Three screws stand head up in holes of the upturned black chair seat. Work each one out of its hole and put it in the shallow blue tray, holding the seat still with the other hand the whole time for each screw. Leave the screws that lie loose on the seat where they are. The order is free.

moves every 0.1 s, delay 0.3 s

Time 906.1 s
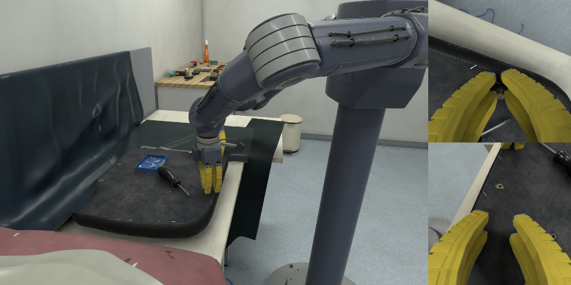C522 R499613489502564423400498495031e552584600 L498615440505600501538499407006e528509374

L493503500500439500500
L492503498500439500500
L493503497500439500500
L494502495500439500500e507515494
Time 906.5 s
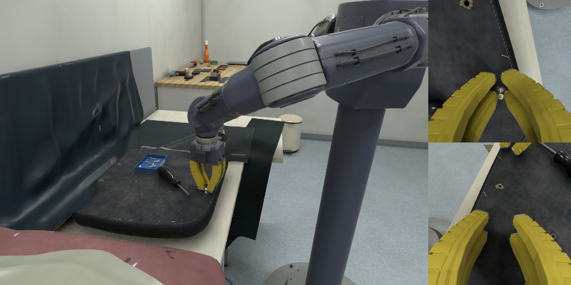C522 R499613489502564423400498495031e552584600 L496615442501600505596500471006e531517371

L495502493500439501500
L496503492500439501500
L498503491500439500500
L500503491500440500500
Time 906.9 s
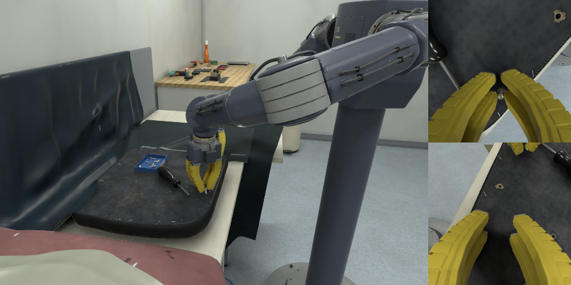C522 R499613489502564423400498495031e552584600 L492615441497600504576500565006e534525369

L501503491500440500500
L503503491500439500500
L505503492500439500500
L506503493499440500500
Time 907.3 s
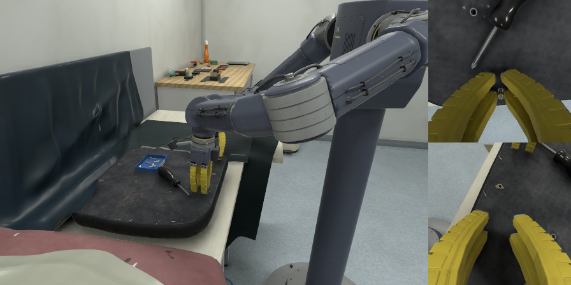C522 R499613489502564423400498495031e552584600 L491615439495600501508500600006e537531368

L508503494499440499500
L508502496500439499500
L509502498500439500500
L509502500500439500500
